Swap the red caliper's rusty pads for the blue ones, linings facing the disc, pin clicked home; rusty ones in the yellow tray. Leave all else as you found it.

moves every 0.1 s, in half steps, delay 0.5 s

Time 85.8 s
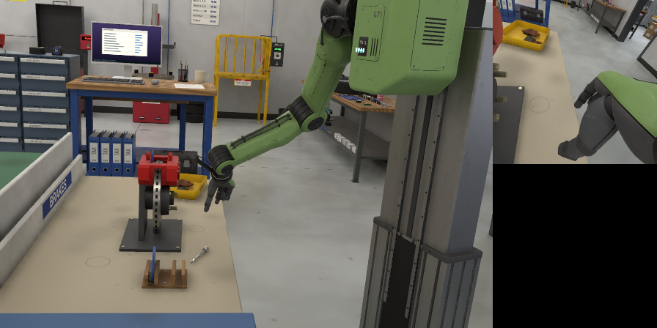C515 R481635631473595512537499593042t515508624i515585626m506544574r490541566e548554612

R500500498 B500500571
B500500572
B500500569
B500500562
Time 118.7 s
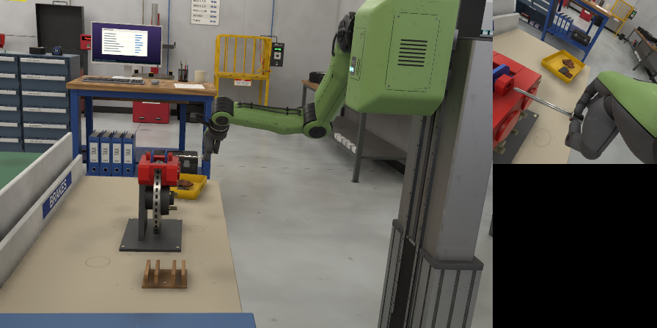C515 R473604648485599504492495600002t517534606i519558608m507545563r490543555e557561625

R488498498498500500500
R488498496498500500500
R490500496498500500500
R490500498
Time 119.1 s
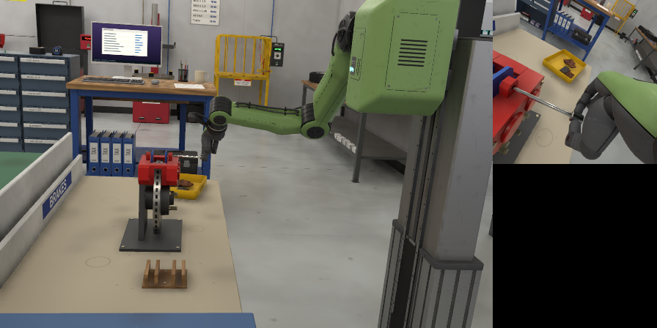C515 R471604648485599503492496600002t517534606i519558608m507545563r490543555e555562625

R488500498498500500500
R488500498498500500500
R488500496498500500500
R488498496
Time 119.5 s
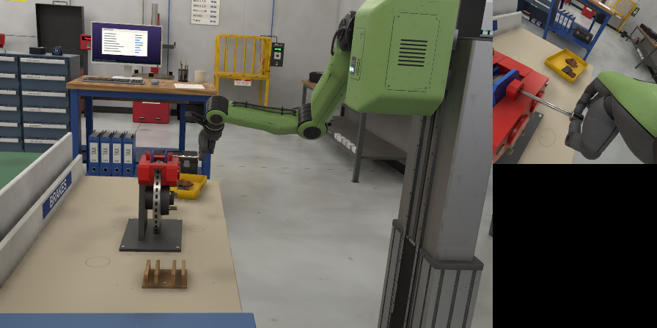C515 R469604647485599501492498600002t517534606i519558608m507545563r490543555e553562623

R490498498498500500500
R490498498
hold
R498500500
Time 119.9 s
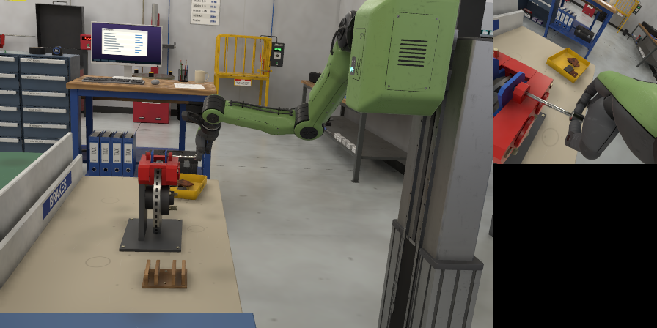C515 R466604647486599500492499600002t517534606i519558608m507545563r490543555e550562622

R500500500
hold
hold
Rt504520489i505477482
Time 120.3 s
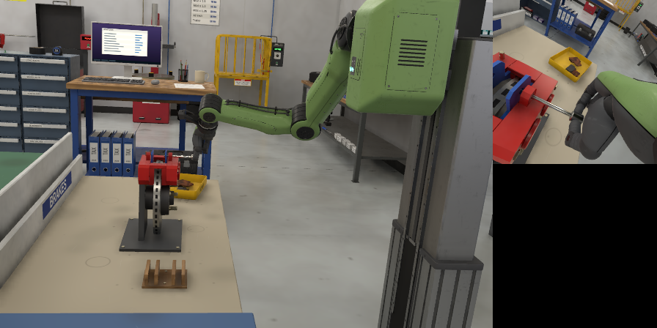C515 R464604646486599498492500600002t517534606i519558608m507545563r490543555e548562621

Rt504523487i506475480
Rt504524486i506475479
R494500498500500500500
R484500498498500500500t504524485
R476500497496500500500
R474500495496500500500
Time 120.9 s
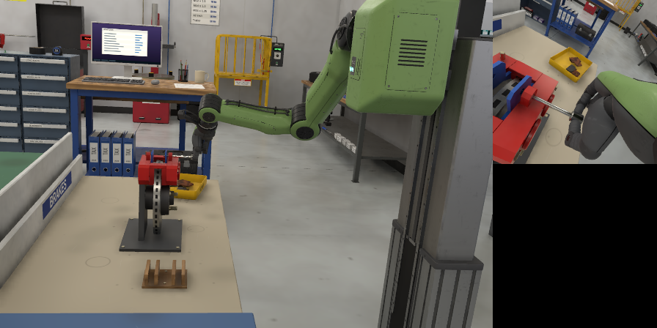C515 R464604646486599498492500600002t518534606i519557608m507545563r490543555e548562621

R472498495496500500500
R472498497496500500500
R468496495496500502500
R462496495496498502500t505525484i506476482
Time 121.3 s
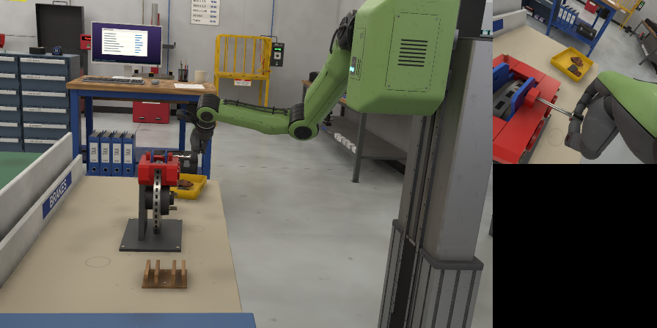C515 R461604646486599497492502600002t518534606i518557607m507545563r490543555e545562620

R458500495494498500500
R460498493494498500500
R466496495494500500500
R470498497
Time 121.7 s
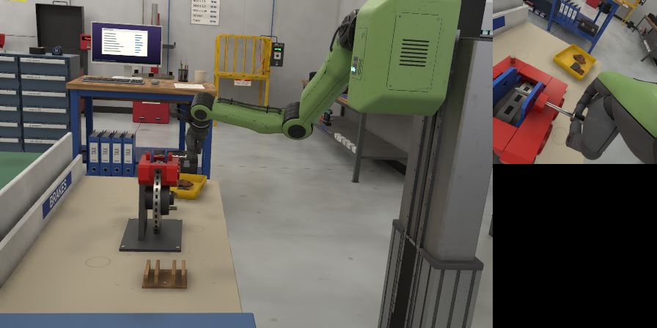C515 R458604646486599493493506600002t517534606i518558607m507545563r490543555e540561618

R470498495496498500500
R472498495496498500500
R476498495
hold
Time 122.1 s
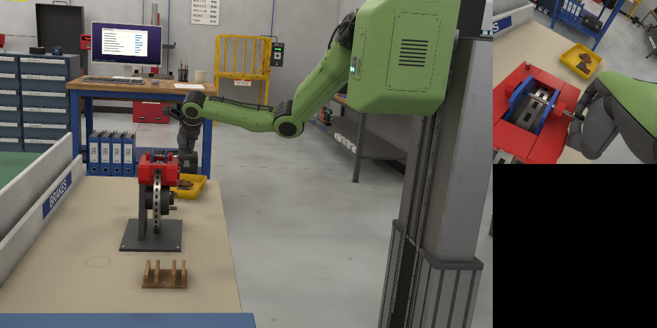C515 R451604645487599489493510599002t516535605i518558608m507545563r490543555e534559615

R486498498
R494498500502498502500
R498498500
R500498500502498500500
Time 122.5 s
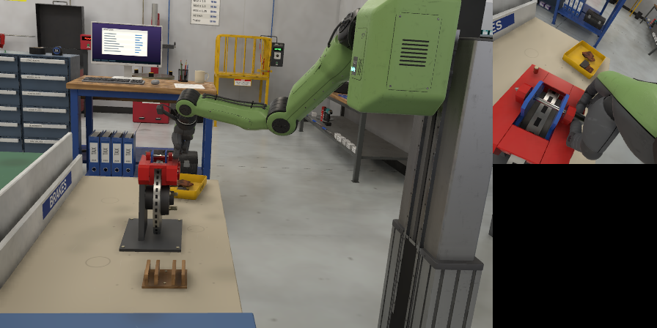C515 R448604644487598487493512599002t516535605i518558608m507545563r490543555e530558613

R500498500
R500498498
hold
R500498500500500500500
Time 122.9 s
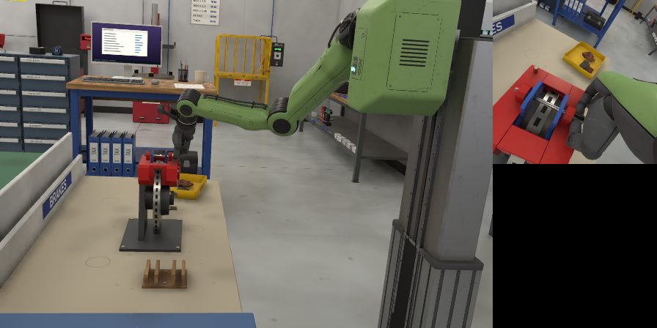C515 R449604644486598488492511599002t516535605i518558608m507545563r490543555e531558614

hold
Rt502513493i503486492
Rt500501500i500499500
R502500500t500499500i500501500
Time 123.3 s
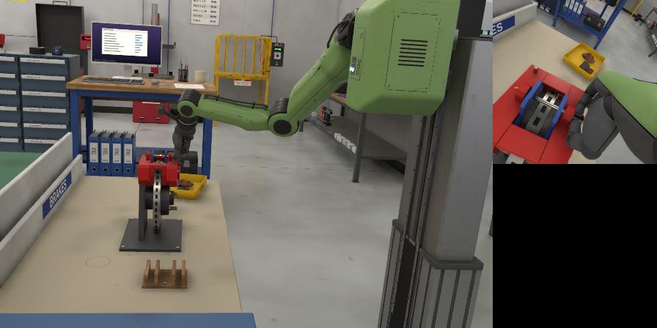C515 R449604644487598488492511599002t517535606i518558608m507545563r490543555e532559614

R500500498t500497499i500502499
R500502498t500496499i500502499
Rt500492500i499508499m500499503r500499503
R506484500502500500500t499485502i498518499m500499506r500498506
R516458504506502498500t497483509i497523508r500498508
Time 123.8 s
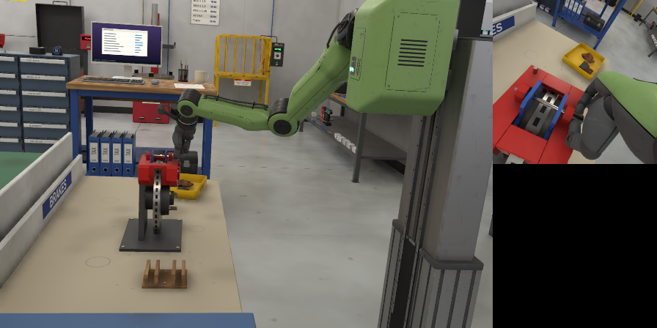C515 R449604644486598489492510599003t517534606i518559608m507545563r490543555e532559614

R530440507508504496500t498482515i498520517m500500506r500498506
R544434509512506496500t500485516i499511516m500500506r500499505
R554438507512506494500t502489510m500499505
R560444505514504494500t501495504i500502502
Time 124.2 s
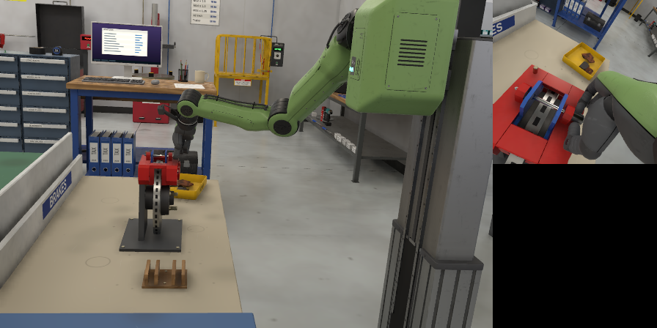C515 R449604644487598489492510599012t517527606i518565608m507545564r490542557e532559615

R556454503512504494500
R548464499510504494500m500500501
R532478499506502496500t499500500
R514492500
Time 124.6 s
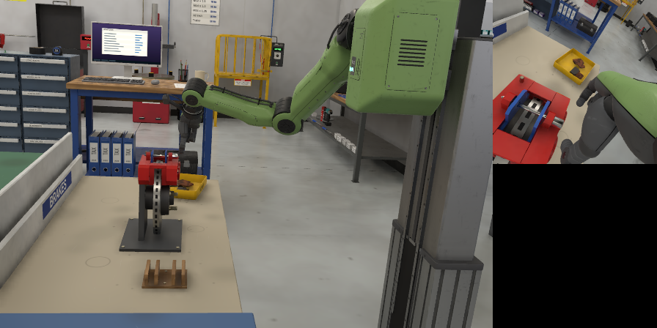C515 R457591646488599496495503600046t516506622i515589624m507544572r490540565e538558621

hold
R500500500500500500500
hold
hold
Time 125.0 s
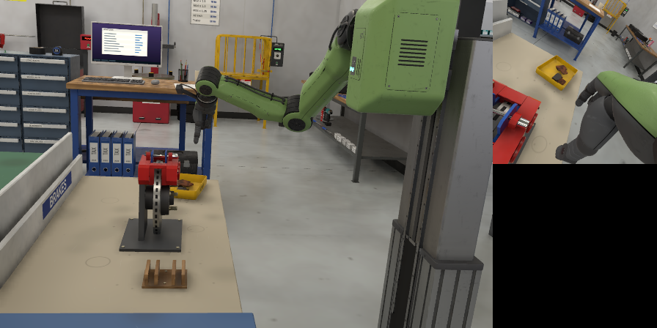C515 R468582647492600505498495600049t516503624i515590625m507543574r490540566e544556626

hold
hold
hold
hold
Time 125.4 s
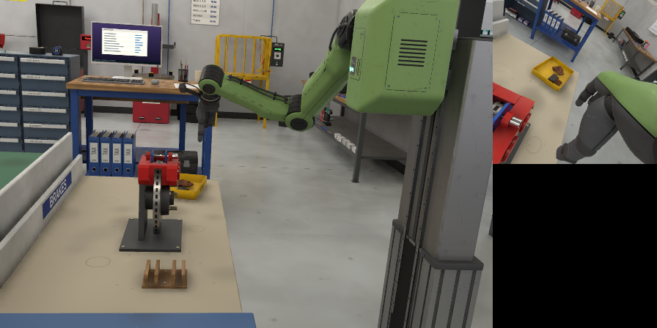C515 R469581647492600506498494600049t515503624i515590625m507543574r490540566e544556626

hold
hold
hold
hold
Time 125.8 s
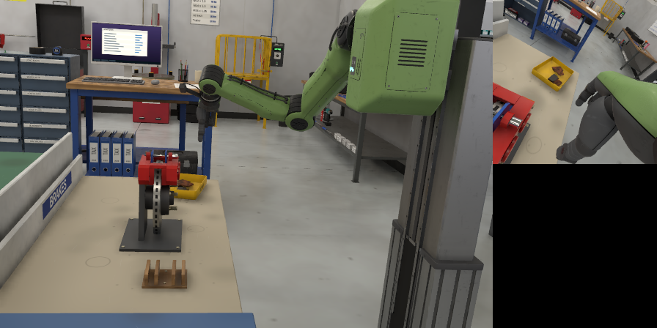C515 R469581647492600506498494600049t515503624i515590625m507543574r490540566e544556626

hold
hold
hold
hold
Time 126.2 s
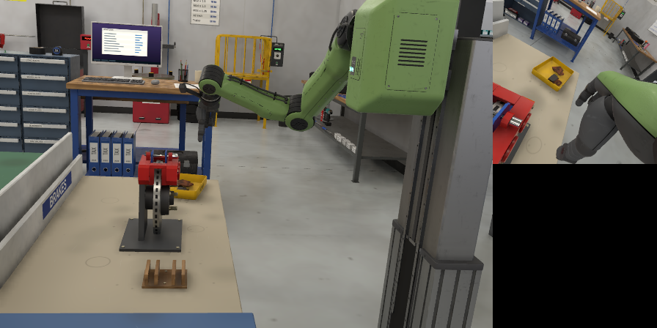C515 R469581647492600506498494600049t515503624i515590625m507543574r490540566e544556626

done
